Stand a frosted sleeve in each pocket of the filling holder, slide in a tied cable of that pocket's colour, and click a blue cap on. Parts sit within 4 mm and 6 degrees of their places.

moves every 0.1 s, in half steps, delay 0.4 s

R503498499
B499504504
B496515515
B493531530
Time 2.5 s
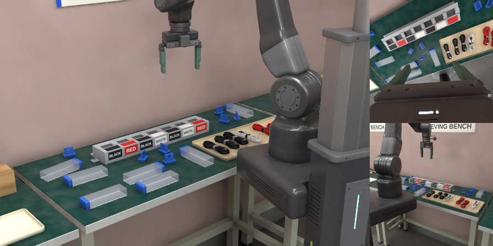C520 R495608673500600500592500539110e547501614

B489544543
B487553551
B485556555
B485555554
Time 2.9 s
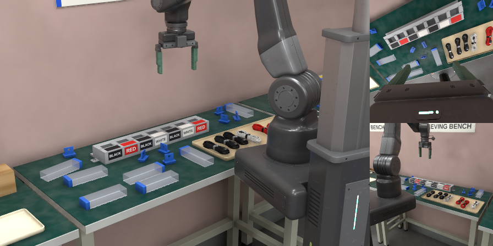C520 R487608666500600500590500543110e540501608

B487549549
B490540540
B493527527
B497512512
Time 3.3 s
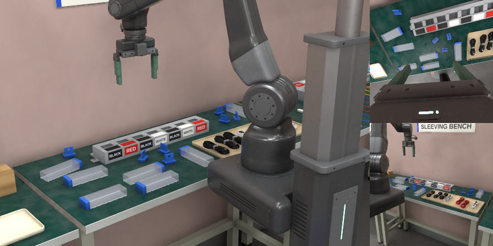C520 R454608634500600500582500557110e517501586

hold
hold
hold
hold
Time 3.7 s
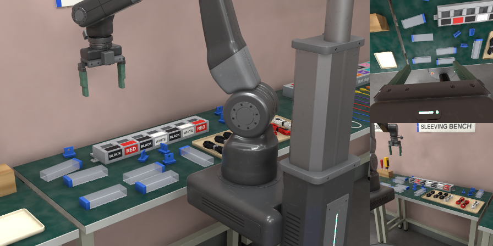C520 R440608614501600500577499564110e506501572

hold
hold
hold
R488498504500488500460
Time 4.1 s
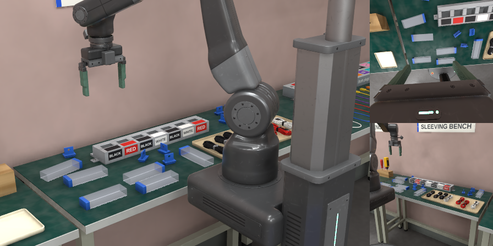C520 R440608616500600500577500563110e506501573

R473496510500472500460
R461494516500454500460
R453492520500440500500
R446492522500430500500
R442492523500424500500
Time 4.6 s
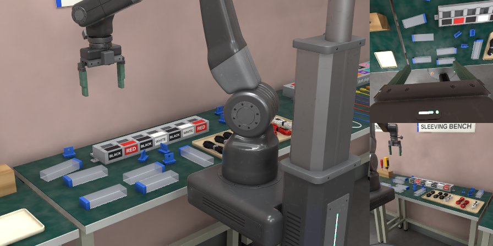C520 R438608616500600500573500568110e504502573

R439492524500422500500
R441492524499422502461
R441494524499422502500
R442492523499424502500
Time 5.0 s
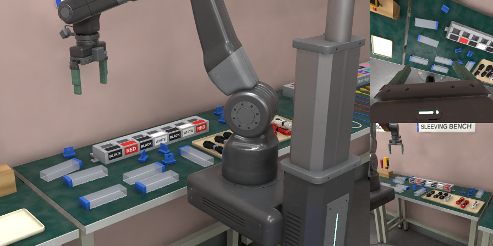C520 R427607620501600500535500594105e495506577

R442494523501426503500
R446494522501428503500
R456496519501438503500
R463500515501452503500
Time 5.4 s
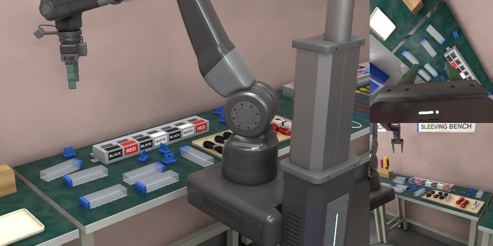C520 R414605626501600500477501597055e485513581

R476506509500468500500
R487510506500482500500
R497506503500492500500
hold
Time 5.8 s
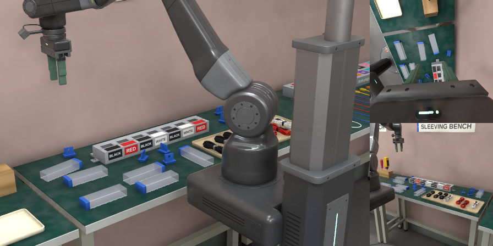C520 R402605630500600500434500575055e477519584

hold
hold
hold
hold
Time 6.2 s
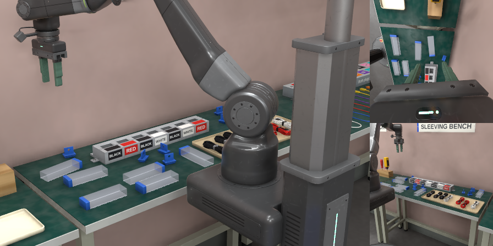C520 R399606631500600500425500566055e475521585

hold
R504496499
R506496500
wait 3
R503500499
R503506499e498510499
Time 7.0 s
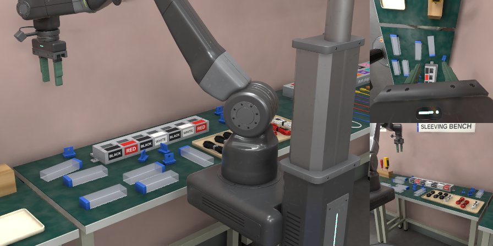C520 R400606631500600500425500566055e475520585

R503516499e498520499
R503526499e500530500
R502532501e500536500
R504540501e497542501
R504548499e497544501
